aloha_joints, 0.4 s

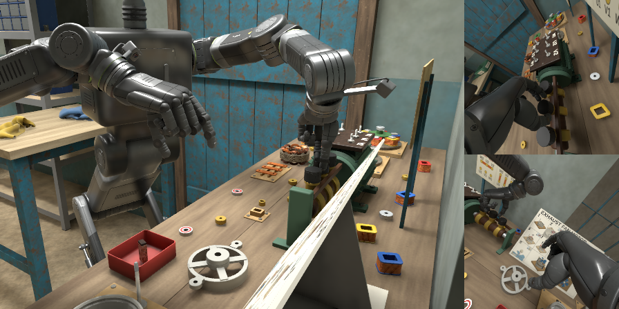R joints 71 56 -53 114 -109 58 -153, 514 -152 239, 18 28 -94, 82 48 31, 51, tips 15 2 124, 15 91 126, 6 44 74, -10 41 66, -22 39 60. L joints 105 0 -125 38 114 -115 162, 558 155 160, -1 1 -100, 68 -73 -1, 36, tips 15 -21 124, 24 -72 126, 7 -72 126, -10 -40 66, -22 -39 60. Torso joints 268. Camera 1002 -451 414, -74 60 -32, 63 78 1
[1.832, 0.000, -2.184, 0.657, 1.994, -2.009, 2.826, 0.38, 0.015, -0.021, 0.124, 0.024, -0.072, 0.126, 0.007, -0.072, 0.126, -0.010, -0.040, 0.066, -0.022, -0.039, 0.060, 1.241, 0.975, -0.931, 1.997, -1.902, 1.004, -2.677, 0.53, 0.015, 0.002, 0.124, 0.015, 0.091, 0.126, 0.006, 0.044, 0.074, -0.010, 0.041, 0.066, -0.022, 0.039, 0.060, 0.268]

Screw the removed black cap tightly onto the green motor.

[1.844, -0.084, -2.463, 0.495, 2.316, -2.013, 2.863, 0.38, 0.015, -0.021, 0.124, 0.024, -0.073, 0.126, 0.007, -0.072, 0.126, -0.010, -0.040, 0.066, -0.021, -0.039, 0.060, 1.247, 0.974, -0.928, 1.998, -1.899, 1.009, -2.676, 0.53, 0.015, 0.001, 0.124, 0.015, 0.091, 0.126, 0.006, 0.044, 0.074, -0.010, 0.041, 0.065, -0.021, 0.039, 0.060, 0.266]
